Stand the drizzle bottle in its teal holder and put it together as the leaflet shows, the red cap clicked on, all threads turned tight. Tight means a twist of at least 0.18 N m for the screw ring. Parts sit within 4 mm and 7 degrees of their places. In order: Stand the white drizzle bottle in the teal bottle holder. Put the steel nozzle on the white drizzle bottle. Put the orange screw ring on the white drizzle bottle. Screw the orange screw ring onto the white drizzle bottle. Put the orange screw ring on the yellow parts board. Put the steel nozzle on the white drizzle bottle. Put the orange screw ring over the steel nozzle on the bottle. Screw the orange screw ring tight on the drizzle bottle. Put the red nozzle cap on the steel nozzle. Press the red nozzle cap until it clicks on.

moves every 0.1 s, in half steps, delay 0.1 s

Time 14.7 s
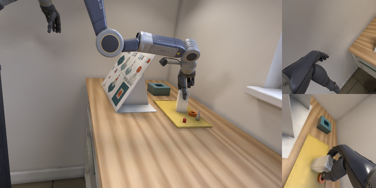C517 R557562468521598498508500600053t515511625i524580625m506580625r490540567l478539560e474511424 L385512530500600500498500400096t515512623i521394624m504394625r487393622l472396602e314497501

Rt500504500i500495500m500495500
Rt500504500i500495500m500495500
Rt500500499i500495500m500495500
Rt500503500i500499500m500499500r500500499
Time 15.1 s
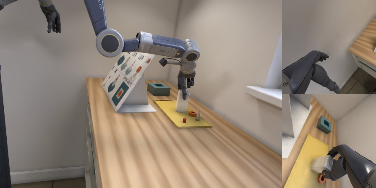C517 R557562468521598498508500600044t515515625i524574626m506574626r490540567l478539560e474511424 L385512530500600500498500400096t515512623i521394624m504394625r487393622l472396602e314497501

R499498498t500510499i500498500m500498499r500500498l501500498
Rt501516498i499496499m500496498r500500497
Rt501515498i499494499m500493498r500500497l501500497
Rt501516497i499491498m500491497r500500497
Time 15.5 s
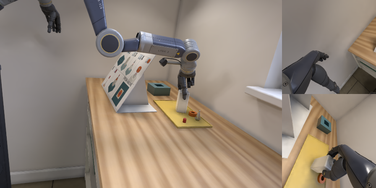C517 R557562468521598498508500600042t515517624i524574626m506574626r490540565l479539558e474511424 L385512530500600500498500400096t515512623i521394624m504394625r487393622l472396602e314497501

Rr500500497l500500497
Rm500491498r500500497
Rr500500497l500500498
R498494499r500500497l500501498
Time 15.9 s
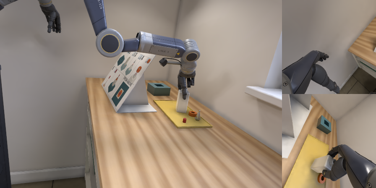C517 R557562468521598498508500600041t515517624i524573625m506573625r490540560l479539555e474511424 L385512530500600500498500400096t515512623i521394624m504394625r487393622l472396602e314497501

R498474499
R498452501500496500500r500501498l500501498
R498436508500488500500
R499428520500482500500
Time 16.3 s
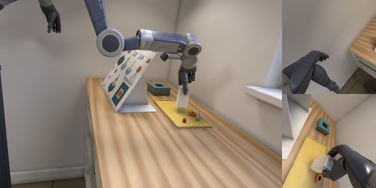C517 R557555468521598499505500600041t515517624i524573625m506573625r490540558l478541552e474511424 L385512530500600500498500400096t515512623i521394624m504394625r487393622l472396602e314497501

R501436550500478500500r499501499l500501499
R501452577500476500500
R501472591500474500500
R499490597500474500500r500502499
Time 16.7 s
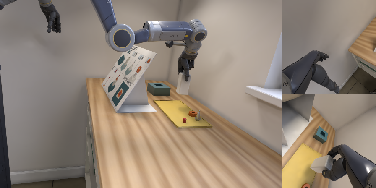C517 R558543481521598502488500599041t515517624i524573625m506573625r490541557l478542551e482506428 L385512530500600500498500400096t515512623i521394624m504394625r487393622l472396602e314497501

R495498598502474501500
R489496598502476501500
R477496595500480500500
R466496592501484498500
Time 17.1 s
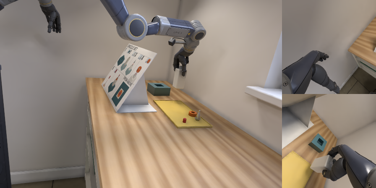C517 R555543506519598506468500595041t515517624i524573625m506573625r490543556l478542551e492495441 L385512530500600500498500400096t515512623i521394624m504394625r487393622l472396602e314497501

R454498589
R445498585502498501500
R442498578
R446498571
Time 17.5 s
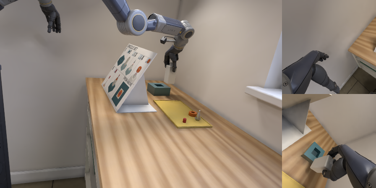C517 R546543524519598507464500593041t515517624i524573625m506573625r490543556l478542551e490492448 L385512530500600500498500400096t515512623i521394624m504394625r487393622l472396602e314497501

R453502560
R461506548
R473512532
R482516520
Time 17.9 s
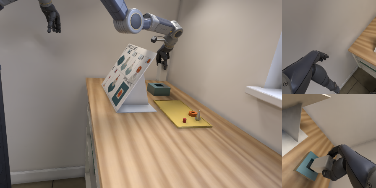C517 R537544537519598507464500593041t515517624i524573625m506573625r490543556l478542551e487491454 L385512530500600500498500400096t515512623i521394624m504394625r487393622l472396602e314497501

R490516508
R496512499
R499508498
R499506498
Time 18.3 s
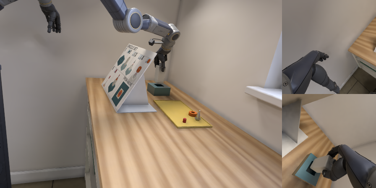C517 R535548539519598507464500593041t515517624i524573625m506573625r490543556l478542551e486490456 L385512530500600500498500400096t515512623i521394624m504394625r487393622l472396602e314497501

hold
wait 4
R499496496
hold
R499498496
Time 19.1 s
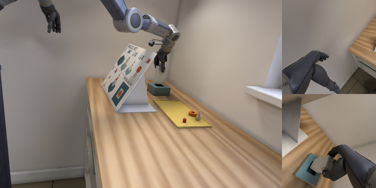C517 R535548539519598508464500593041t515517624i524573625m506573625r490543556l478542551e486490456 L385512530500600500498500400096t515512623i521394624m504394625r487393622l472396602e314497501

hold
hold
R501500490
R504502485
R504502485
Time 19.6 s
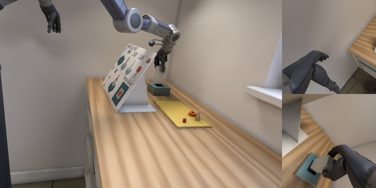C517 R536549538519598508464500593041t515517624i524573625m506573625r490543556l478542551e486491455 L385512530500600500498500400096t515512623i521394624m504394625r487393622l472396602e314497501

R501504490
R499510496
R499516498500502500500
R499518498
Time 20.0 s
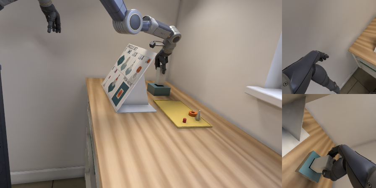C517 R537551536519598508464500593041t515517624i524573625m506573625r490543556l478542551e486492455 L385512530500600500498500400096t515512623i521394624m504394625r487393622l472396602e314497501

R497520497
R497520497
R499518498
R499518498
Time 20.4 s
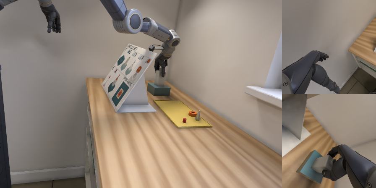C517 R536555536519598508465500594041t515517624i524573625m506573625r490543556l478542551e486491455 L385512530500600500498500400096t515512623i521394624m504394625r487393622l472396602e314497501

R497518497
R499516498
R499512498
R499506498
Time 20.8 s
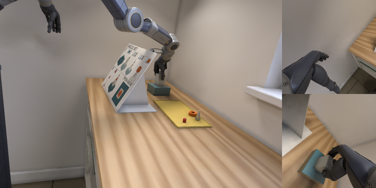C517 R536560536519598508465500594041t515517624i524573625m506573625r490543556l478542551e487489456 L385512530500600500498500400096t515512623i521394624m504394625r487393622l472396602e314497501

R499502498
hold
hold
Rt501512498i500494499m500494498
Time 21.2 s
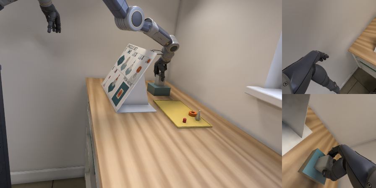C517 R537561536519598508465500594041t515517624i524573625m506573625r490543556l478542551e487488457 L385512530500600500498500400096t515512623i521394624m504394625r487393622l472396602e314497501

Rt500504500i500498500m500498500
Rt500499500i500501500m500501500
Rt500498500i500502500m500502500
Rt500497500i500503500m500503500
Rt500497500i500504500m500504500
Rt500498500i500504500m500505500r500499501l500499501
Rt500501500i500503500r500499502l500500503
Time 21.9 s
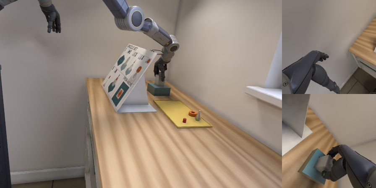C517 R537561536519598508465500594049t515513624i524576626m506577626r490543556l478542551e487488457 L385512530500600500498500400096t515512623i521394624m504394625r487393622l472396602e314497501

R497494497t500499500i500504500m500504500r500498506l500499504
R497484497t500496500i500506500m500506500r500499504
R497470495r500498504l501498504
R499450496i500503500r500498503
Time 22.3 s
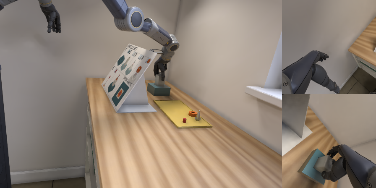C517 R536559536519598508465500594056t515511625i524582626m506583626r490541561l478541555e487489456 L385512530500600500498500400096t515512623i521394624m504394625r487393622l472396602e314497501

R500438494t500506500i500495500m500495500r500500505l501499504
R509454482t500513500i500488500m500488500
R522478464i500488500m500488500r500501502
R535496447499504502500t500503499i500499499m500498499
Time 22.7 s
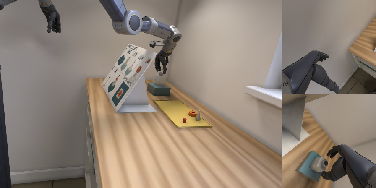C517 R538548533519598508465500594044t515518625i524576626m506577626r490540566l479539560e486493452 L385512530500600500498500400096t515512623i521394624m504394625r487393622l472396602e314497501

R543504437501510504500t500507499i499497499m500496499r500500498l500500498
R552508427501518504500t500499500i500499500m500499500r499500500l500500499
R556508420500526506500t500503500i500495500m500496500r500500499
R557510418500528506500t500500501i500498500r500500501l500500501
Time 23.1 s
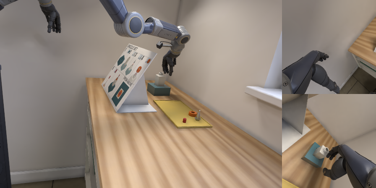C517 R547549521517598507472499596035t515523624i523573625m506573625r490540565l479539559e488495447 L385512530500600500498500400096t515512623i521394624m504394625r487393622l472396602e314497501

R557510418500528506500t500503500
R553512415500528506500t500509499i500497500m500496499r500501498l501500498
R548512413500528508500t499500500i500500501m500500501r500500501l501500500
R540510409498530508500t500497500i500501500m500501500r500500501
